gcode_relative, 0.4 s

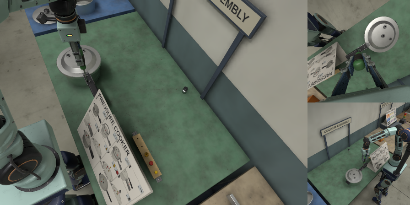R 306 311 1169, -1 0 -100, 29 96 0, 30. Base. Camera 246 -271 1767, 32 39 -86, 86 -49 10

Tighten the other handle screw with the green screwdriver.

G91 G1 X-0.1 Y-0.2 Z-4.4 A0.0 B-0.1 C1.2 S21.0
